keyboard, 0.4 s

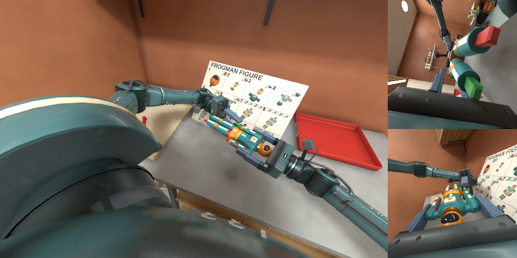R 179 369 324, -76 -5 65, 65 -1 76, 102. L 156 363 400, 60 5 -80, -3 100 4, 33. Base. Head 47 44. Camera 525, 0 69 72, 100 0 0

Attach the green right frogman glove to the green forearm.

R> f1 x10 L> a3 w4
